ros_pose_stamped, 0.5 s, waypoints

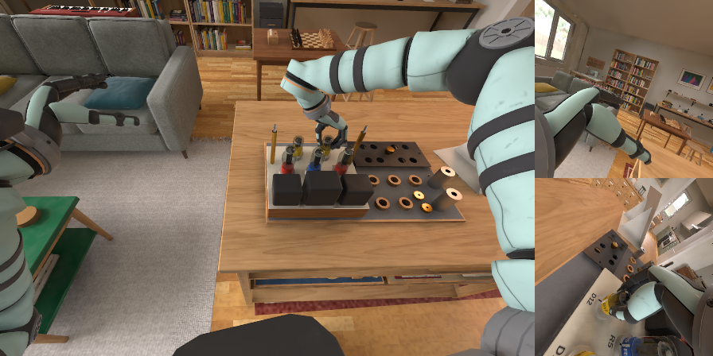R 554 -276 117, 0 -1 -100, -30 -95 1, 21, tips 13 22 104, 17 56 105, 4 55 105. L 491 150 325, 59 -75 -30, -81 -53 -25, 81, tips 13 10 103, 18 -89 104, 3 -89 105. Base. Camera 158 -16 511, 60 -14 -78, -19 -98 3
right_pose: {position: {x: 0.5538, y: -0.2762, z: 0.1173}, orientation: {x: 0.988, y: -0.152, z: 0.000, w: 0.003}}
right_gripper: {position: 0.0211}
right_thumb: {thumb_x: 0.0129, thumb_y: 0.0216, thumb_z: 0.1041}
right_index: {index_x: 0.0174, index_y: 0.0555, index_z: 0.1050}
right_middle: {middle_x: 0.0038, middle_y: 0.0551, middle_z: 0.1048}
left_pose: {position: {x: 0.4906, y: 0.1503, z: 0.3247}, orientation: {x: 0.673, y: -0.446, z: 0.559, w: 0.188}}
left_gripper: {position: 0.0806}
left_thumb: {thumb_x: 0.0127, thumb_y: 0.0103, thumb_z: 0.1033}
left_index: {index_x: 0.0178, index_y: -0.0890, index_z: 0.1043}
left_middle: {middle_x: 0.0034, middle_y: -0.0895, middle_z: 0.1053}
base: {forward: 0.0000, left: 0.0000, turn_left: 0.000}

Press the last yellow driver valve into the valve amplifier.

right_pose: {position: {x: 0.5541, y: -0.2765, z: 0.1216}, orientation: {x: 0.988, y: -0.152, z: 0.000, w: 0.003}}
right_gripper: {position: 0.0065}
right_thumb: {thumb_x: 0.0157, thumb_y: 0.0490, thumb_z: 0.0934}
right_index: {index_x: 0.0167, index_y: 0.0365, index_z: 0.0980}
right_middle: {middle_x: 0.0042, middle_y: 0.0451, middle_z: 0.1008}
left_pose: {position: {x: 0.4904, y: 0.1501, z: 0.3247}, orientation: {x: 0.673, y: -0.446, z: 0.559, w: 0.188}}
